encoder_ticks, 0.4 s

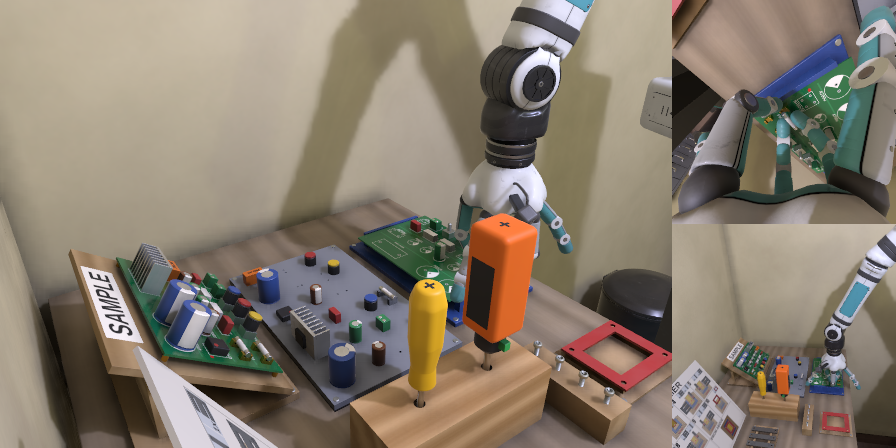R joints -5 28 127 0 25 74, 465 39 41, 0 0 -100, 36 -93 0, 17, tips 0 -17 145, 104 -34 137, 10 13 146, -10 12 146, -103 -34 136. Torso joints 714. Base. Camera 790 604 420, -16 -88 -45, -98 19 -3
1987,2369,3494,2050,2328,2891,17,0,-17,145,104,-34,137,10,13,146,-10,12,146,-103,-34,136,714,0,0,2048

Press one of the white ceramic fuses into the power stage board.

1990,2378,3494,2048,2321,2869,15,0,-17,145,103,-34,136,9,12,145,-9,12,145,-103,-34,136,714,0,0,2048
